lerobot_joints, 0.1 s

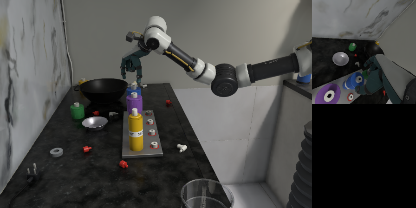R joints 55 44 70 3 -98 46, 500 -650 217, 7 1 -100, 29 -96 1, 46, tips 15 4 124, 15 88 125, 6 43 73, -10 41 64, -22 40 58. Torso joints 323. Base. Camera 904 256 503, -46 -81 -37, -87 50 0
{"j1.pos": 55.3, "j2.pos": 44.1, "j3.pos": 69.6, "j4.pos": 3.1, "j5.pos": -98.4, "j6.pos": 45.7, "grip.pos": 48, "thumb_x.pos": 15.1, "thumb_y.pos": 4.3, "thumb_z.pos": 124.4, "index_x.pos": 15.2, "index_y.pos": 88.5, "index_z.pos": 125.5, "middle_x.pos": 6.4, "middle_y.pos": 43.2, "middle_z.pos": 73.4, "ring_x.pos": -10.1, "ring_y.pos": 41.1, "ring_z.pos": 63.9, "little_x.pos": -21.6, "little_y.pos": 39.5, "little_z.pos": 57.8, "t1.pos": 322.7, "forward.pos": 0.0, "left.pos": 0.0, "turn_left.pos": 0.0}

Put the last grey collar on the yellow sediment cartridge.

{"j1.pos": 57.5, "j2.pos": 42.0, "j3.pos": 65.4, "j4.pos": -2.4, "j5.pos": -96.1, "j6.pos": 56.6, "grip.pos": 42, "thumb_x.pos": 15.1, "thumb_y.pos": 9.2, "thumb_z.pos": 124.4, "index_x.pos": 15.2, "index_y.pos": 84.3, "index_z.pos": 125.5, "middle_x.pos": 6.5, "middle_y.pos": 43.2, "middle_z.pos": 73.8, "ring_x.pos": -10.1, "ring_y.pos": 40.4, "ring_z.pos": 66.2, "little_x.pos": -20.7, "little_y.pos": 38.7, "little_z.pos": 59.4, "t1.pos": 322.6, "forward.pos": -0.1, "left.pos": 0.0, "turn_left.pos": 0.0}
